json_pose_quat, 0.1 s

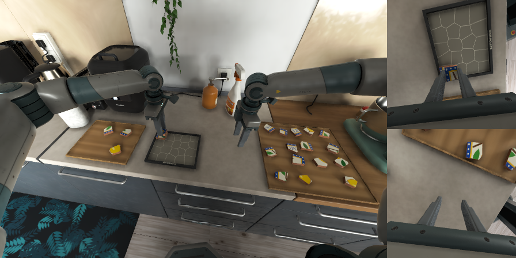R 545 -254 73, 1 0 -100, -100 2 -1, 55. L 634 89 72, 0 1 -100, -96 29 0, 32. Base. Head -6 46. Camera 137 -9 586, 69 -7 -72, -10 -99 0
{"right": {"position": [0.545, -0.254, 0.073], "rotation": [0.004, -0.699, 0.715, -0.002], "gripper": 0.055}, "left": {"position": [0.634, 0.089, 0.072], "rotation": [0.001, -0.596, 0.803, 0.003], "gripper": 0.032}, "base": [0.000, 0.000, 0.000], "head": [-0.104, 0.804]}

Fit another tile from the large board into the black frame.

{"right": {"position": [0.519, -0.336, 0.067], "rotation": [0.000, -0.719, 0.695, 0.001]}, "left": {"position": [0.624, 0.004, 0.068], "rotation": [-0.002, -0.605, 0.796, 0.000], "gripper": 0.000}, "head": [-0.101, 0.803]}
